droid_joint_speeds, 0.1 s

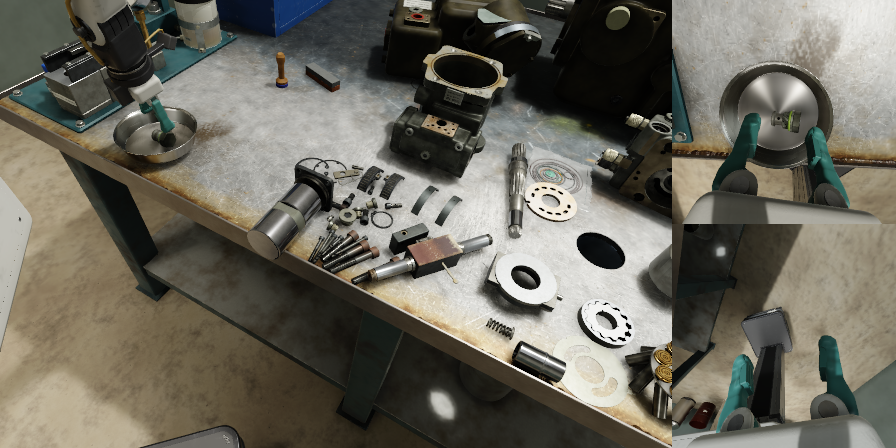R joints 17 12 3 119 -1 49 -14, 398 -263 328, 0 0 -100, 0 -100 0, 72. L joints 53 62 -21 102 77 19 -104, 201 577 79, 10 18 -98, 52 -85 -10, 50. Torso joints 776. Camera 324 -104 530, 21 61 -76, 96 -27 5

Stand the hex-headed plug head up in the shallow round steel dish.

[0.00, 0.00, 0.00, 0.00, 0.00, 0.00, 0.00, 0.00, -0.65, 0.16, -0.44, 0.01, -0.49, -0.09, 0.47, 0.30, 0.000]
